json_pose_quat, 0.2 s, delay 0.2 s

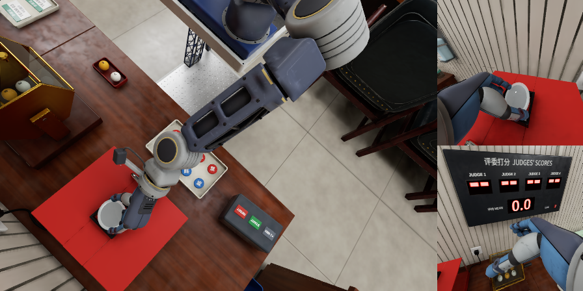R 621 -111 1374, 57 58 -59, 77 -63 12, 81, tips 13 -10 103, 18 89 104, 3 90 105, -11 90 102. L 856 291 1042, 46 -45 -77, -70 -71 0, 35, tips 13 -7 106, 14 -71 107, 6 -38 53, -8 -36 47. Camera 803 374 1616, -38 -4 -92, -65 72 23
{"right": {"position": [0.621, -0.111, 1.374], "rotation": [0.143, -0.793, -0.405, -0.432], "gripper": 0.081, "thumb": [0.013, -0.010, 0.103], "index": [0.018, 0.089, 0.104], "middle": [0.003, 0.090, 0.105], "ring": [-0.011, 0.090, 0.102]}, "left": {"position": [0.856, 0.291, 1.042], "rotation": [0.129, 0.869, -0.358, 0.317], "gripper": 0.035, "thumb": [0.013, -0.007, 0.106], "index": [0.014, -0.071, 0.107], "middle": [0.006, -0.038, 0.053], "ring": [-0.008, -0.036, 0.047]}}

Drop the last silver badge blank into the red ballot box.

{"left": {"position": [0.856, 0.292, 1.042], "gripper": 0.020, "thumb": [0.014, -0.019, 0.105], "index": [0.014, -0.060, 0.107], "ring": [-0.008, -0.035, 0.047]}}
